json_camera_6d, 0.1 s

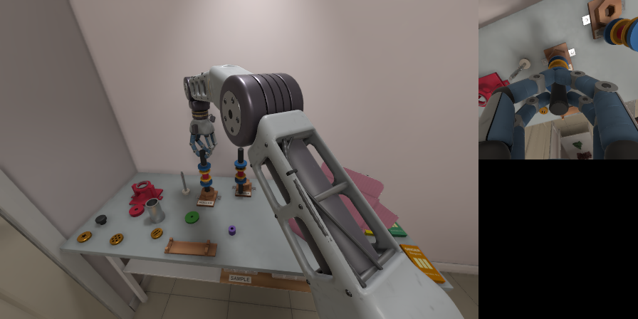R -145 -30 690, 0 86 52, 92 20 -34, 0, tips 18 -8 141, 18 2 139, -18 17 146, -18 -17 146. Base. Camera 1360, 0 -85 -52
{"arm": {"position": [-0.145, -0.030, 0.690], "rotation": [0.391, -0.476, 0.787, 0.920, 0.202, -0.335], "gripper": 0.000, "thumb": [0.018, -0.008, 0.141], "index": [0.018, 0.002, 0.139], "middle": [-0.018, 0.017, 0.146], "ring": [-0.018, -0.017, 0.146]}, "base": [0.000, 0.000, 0.000]}

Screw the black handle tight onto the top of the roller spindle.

{"arm": {"position": [-0.144, -0.031, 0.690], "rotation": [0.447, -0.465, 0.764, 0.895, 0.231, -0.383], "gripper": 0.005, "thumb": [0.018, -0.016, 0.144], "index": [0.018, 0.013, 0.144], "middle": [-0.018, 0.008, 0.143], "ring": [-0.018, -0.008, 0.143]}, "base": [0.000, 0.000, 0.000]}
